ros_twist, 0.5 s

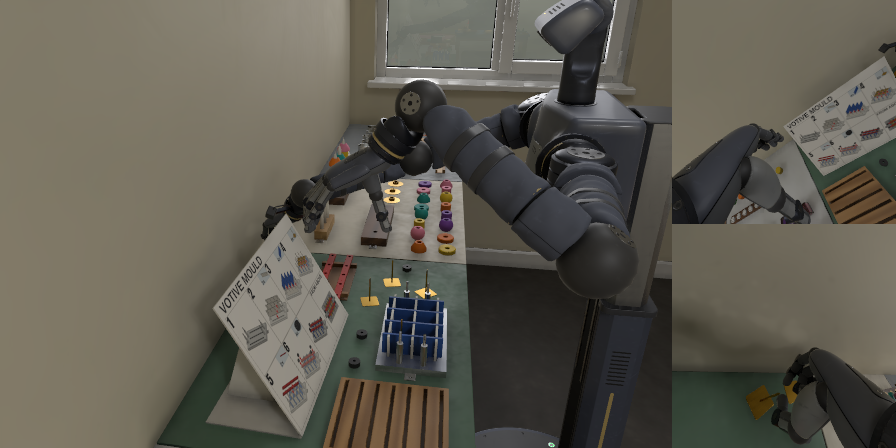R 738 -159 72, 0 0 -100, 84 -54 0, 6, tips 18 32 106, 18 61 108, 7 44 74, -10 40 66, -22 39 59. L 449 399 426, 0 0 -100, -100 0 0, 96, tips 15 12 123, 21 -106 124, 4 -106 125, -13 -107 122, -28 -104 102. Base. Camera 319 1250 813, 16 -90 -41, -98 -17 -1

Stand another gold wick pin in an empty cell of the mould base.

right_twist: {linear: {x: 0.000, y: -0.001, z: -0.039}, angular: {x: 0.00, y: 0.00, z: -0.02}}
right_gripper: {position: 0.000}
right_thumb: {thumb_x: 0.000, thumb_y: 0.011, thumb_z: -0.001}
right_index: {index_x: 0.002, index_y: -0.013, index_z: 0.000}
right_middle: {middle_x: 0.000, middle_y: 0.000, middle_z: 0.000}
right_ring: {ring_x: 0.000, ring_y: 0.000, ring_z: 0.000}
right_little: {little_x: 0.000, little_y: 0.000, little_z: 0.000}
left_twist: {linear: {x: 0.000, y: 0.000, z: 0.000}, angular: {x: 0.00, y: 0.00, z: 0.00}}
left_gripper: {position: 0.096}
left_thumb: {thumb_x: 0.000, thumb_y: 0.000, thumb_z: 0.000}
left_index: {index_x: 0.000, index_y: 0.000, index_z: 0.000}
left_middle: {middle_x: 0.000, middle_y: 0.000, middle_z: 0.000}
left_ring: {ring_x: 0.000, ring_y: 0.000, ring_z: 0.000}
left_little: {little_x: 0.000, little_y: 0.000, little_z: 0.000}
cmd_vel: {linear: {x: 0.000, y: 0.000}, angular: {z: 0.000}}
